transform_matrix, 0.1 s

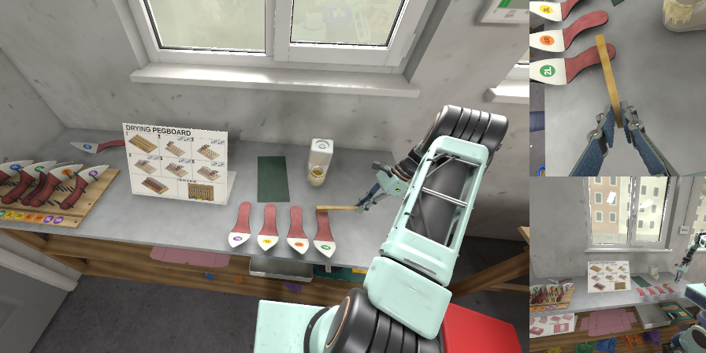R 498 -181 52, -19 46 -87, 98 3 -19, 13. Base. Head 6 49. Camera -2 143 763, 66 7 -75, 10 -99 0
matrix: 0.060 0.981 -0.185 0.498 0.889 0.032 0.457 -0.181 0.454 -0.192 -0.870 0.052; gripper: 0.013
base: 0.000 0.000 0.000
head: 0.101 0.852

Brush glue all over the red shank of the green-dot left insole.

matrix: 0.060 0.981 -0.184 0.498 0.889 0.032 0.457 -0.182 0.455 -0.191 -0.870 0.052; gripper: 0.009
head: 0.098 0.850
